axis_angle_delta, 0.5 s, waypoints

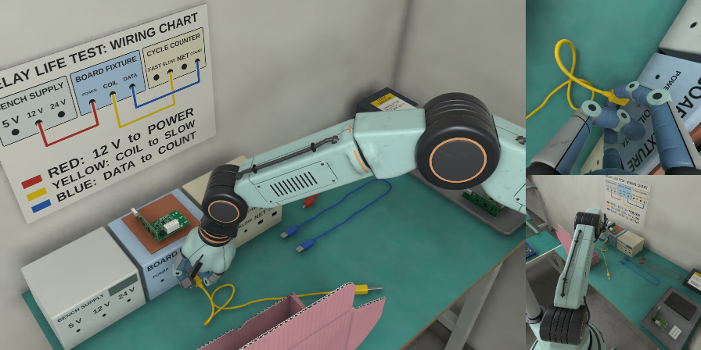R 543 456 845, 21 17 -96, 98 -4 21, 20, tips 0 28 100, 11 3 143, -14 2 143. Base. Camera -19 764 1681, 57 -48 -67, -64 -77 0

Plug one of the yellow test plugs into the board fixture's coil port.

position: 1.0 0.0 0.0; rotation: 0.00 -0.99 -0.16 12.5; gripper: 1.6; thumb: 0.0 0.0 0.0; index: -2.3 -0.1 -1.3; middle: 2.2 -0.2 -1.2
